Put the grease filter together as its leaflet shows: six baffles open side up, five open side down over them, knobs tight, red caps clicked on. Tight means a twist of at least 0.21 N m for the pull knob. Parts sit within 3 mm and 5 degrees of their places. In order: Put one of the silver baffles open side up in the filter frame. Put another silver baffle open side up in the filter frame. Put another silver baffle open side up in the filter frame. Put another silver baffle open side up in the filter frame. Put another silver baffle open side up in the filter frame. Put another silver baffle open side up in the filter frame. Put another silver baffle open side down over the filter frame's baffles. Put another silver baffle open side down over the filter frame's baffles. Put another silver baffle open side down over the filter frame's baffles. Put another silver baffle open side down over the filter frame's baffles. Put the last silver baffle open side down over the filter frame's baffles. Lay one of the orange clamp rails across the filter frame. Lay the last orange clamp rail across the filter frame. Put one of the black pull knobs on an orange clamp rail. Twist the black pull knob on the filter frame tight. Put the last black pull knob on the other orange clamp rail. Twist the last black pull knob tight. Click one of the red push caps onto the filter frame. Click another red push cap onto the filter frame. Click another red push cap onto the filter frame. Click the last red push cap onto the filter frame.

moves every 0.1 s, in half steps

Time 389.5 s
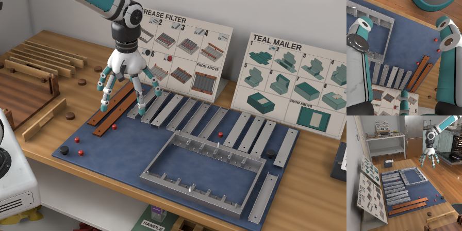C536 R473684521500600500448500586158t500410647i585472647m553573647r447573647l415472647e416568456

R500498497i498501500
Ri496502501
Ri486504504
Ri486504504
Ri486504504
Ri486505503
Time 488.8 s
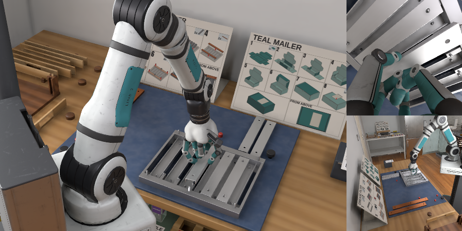C536 R532740517514599494410515542035t500478648i480507592m515522648r485522648l514504619e487597468

R503520491
R500506497
hold
hold
R498508496
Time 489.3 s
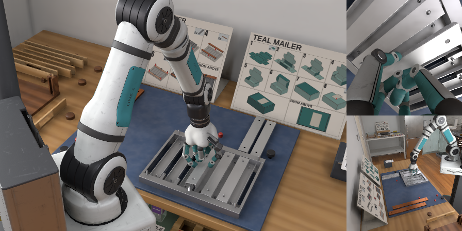C536 R532742516515599494411516542035t500478648i480507592m515522648r485522648l514504619e489598470

R498518496501498499500
R500522497
R500518497
R500512497
hold
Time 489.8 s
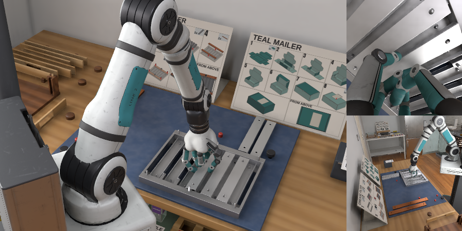C536 R532747516515599494410516541035t500478648i480507592m515522648r485522648l514504619e491601472

hold
hold
Rt500492498m502503500r498503500
Rm503504500r497505500
Rt500492498m504506500r496506500
Rt500490499r497504500
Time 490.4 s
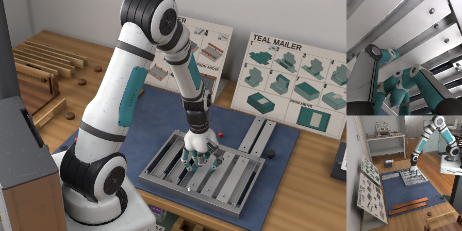C536 R532747516515599494410516541045t500471646i480507592m517526648r483526648l514504619e491601472

Rt500497501m501500500r499500500
Rt500501501r501497499
Rt500505502m499497499
Rt500508501
Rt500507500
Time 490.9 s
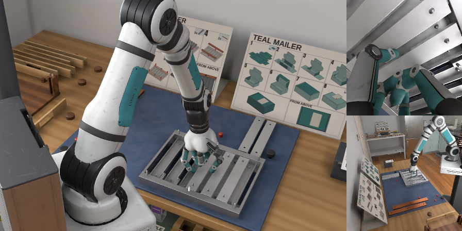C536 R532747516515599494410516541044t500472647i480507592m518525647r482525647l514504619e491601472

Rt500502500
Rt500498499
Rt500496499
R500496497
R500488497
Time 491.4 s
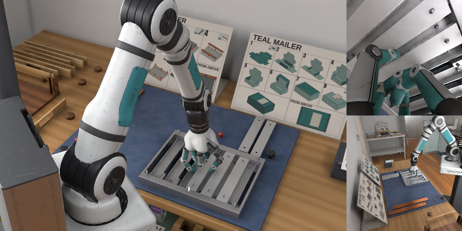C536 R533747516515599494410516541044t500472646i480507592m518525647r483525647l514504619e491601472

R500476497r499500499
R503462503
R513456512501500501500
R535466538502500504500
R557484562502500507500
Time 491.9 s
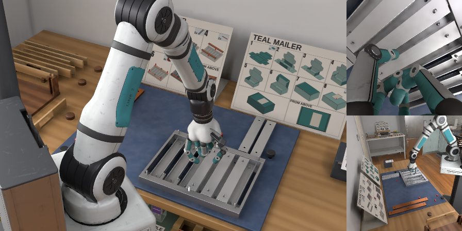C536 R536738520514599495410515541044t500471646i480507592m518525647r482525646l514504619e489599469

R569496573502500507500
R572498575503500506500
R570498577503500506500
R570496577503500506500
R570496577503500506500
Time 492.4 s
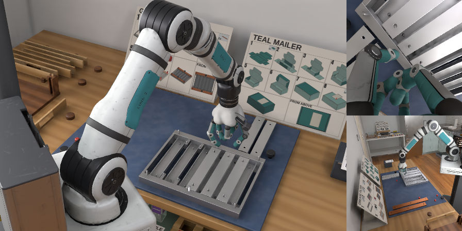C536 R555738541507600497409508542044t500471646i480507592m518525647r482525646l514504619e501611481

R570498577504500507500
R570498574504500507500
R570500574504500504500
R563506567504500504500
R553514558504498504500
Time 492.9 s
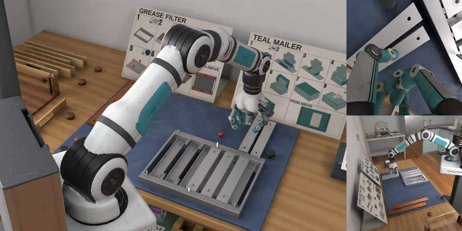C536 R573739562501600499409502542044t500471646i480507592m518525647r482525646l514504619e513632492

R532526536
R515532514
R503522503
hold
hold
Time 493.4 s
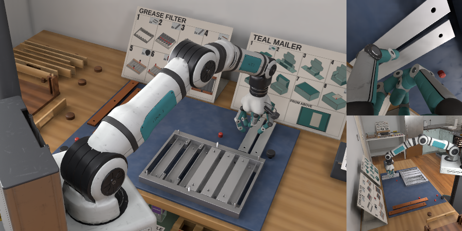C536 R577745567500600500409500541044t500471646i480507592m518525647r482525646l514504619e516642495

hold
R524496492497500492500
R546494486492500482500
R553496484489502479500
R546498486491502480500
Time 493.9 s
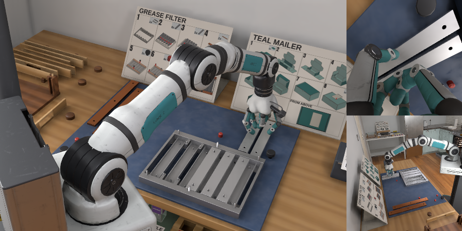C536 R588745564513599494410515541044t500471646i480507592m518525647r482525646l514504619e517645496

R528510491494500486500
R510518495
R493512502
R486502503
R487498502
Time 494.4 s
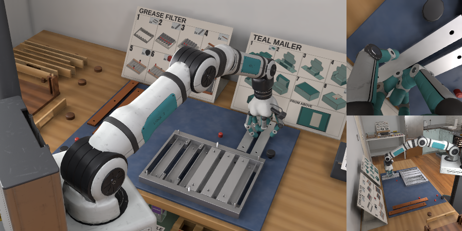C536 R588747565516598493410518541044t500471646i480507592m518524646r482524646l514504619e517646497

R493496499
R496486499503500503500m501501500
R490476499503500506500
R472480504506500511500m500501500
R451494509508500518500
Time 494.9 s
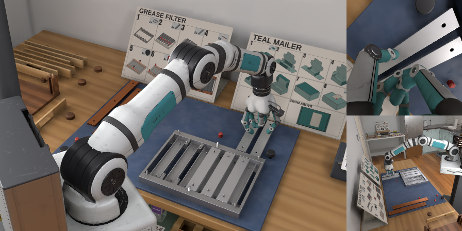C536 R583744566510599496410511541044t500471646i480507592m518525646r482525646l514504619e516643496

R447502510509500520500
R456502508509500517500
R475500504505500510500
R492496500502500504500
hold
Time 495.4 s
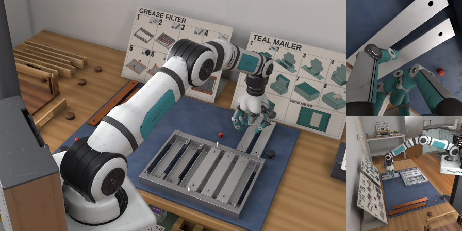C536 R575745568500600500409500541044t500471646i480507592m518525646r482525646l514504619e515641495

hold
R518498490497500494500
R538496483494500486500
R549494480491500480500
R547496479491500480500
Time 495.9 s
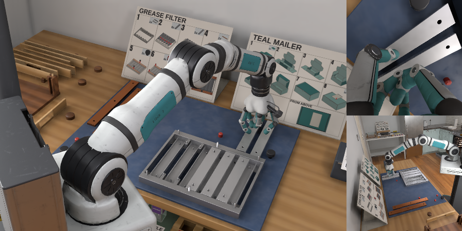C536 R584744565510599495410511541044t500471646i480507592m518525646r482525646l514504619e516642495

R535504483494500486500
R521510489498500490500
R511514494
R501518496
hold
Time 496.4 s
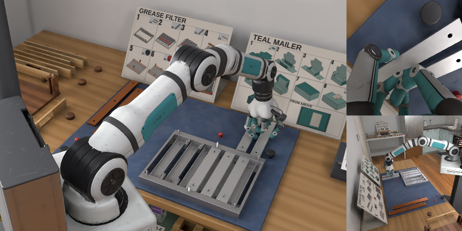C536 R588749563516599493410517541044t500471646i480507592m518525646r482525646l514504619e517645496

R496504499
hold
R497496497m501500501
R500484497r501500501
R500474497
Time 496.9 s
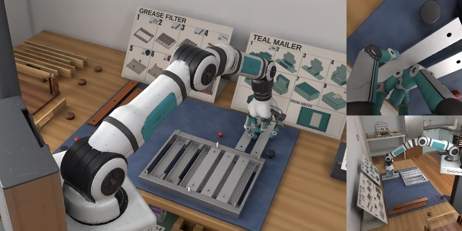C536 R588747563516599494410517541044t500471646i480507592m519525647r482525647l514504619e517645496

R489476500502500504500
R472486507505500513500
R458494513506500517500m499500499
R454500514506500517500
R458502513508500515500
